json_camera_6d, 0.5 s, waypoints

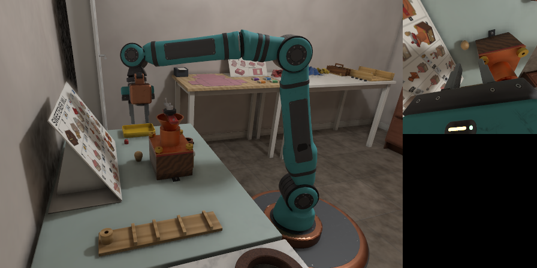R -221 -49 993, 6 99 12, 95 -9 31, 39. Base. Camera 506, 4 -92 -39
{"arm": {"position": [-0.221, -0.049, 0.993], "rotation": [-0.316, -0.092, 0.944, 0.947, -0.089, 0.309], "gripper": 0.039}, "base": [0.000, 0.000, 0.000]}

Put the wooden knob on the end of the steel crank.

{"arm": {"position": [-0.239, 0.029, 1.023], "rotation": [-0.330, 0.019, 0.944, 0.938, -0.101, 0.331], "gripper": 0.041}, "base": [0.000, 0.000, 0.000]}
